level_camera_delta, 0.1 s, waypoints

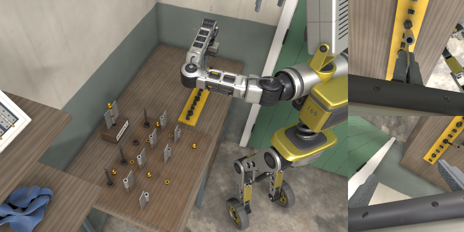R 420 605 1159, 0 100 0, -92 0 -40, 110. L 158 883 1109, 0 100 0, 93 0 -37, 3. Base. Camera 1082, 0 76 65, 100 0 0

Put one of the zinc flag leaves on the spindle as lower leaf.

R500501500 L500542500501500500497 B500500500
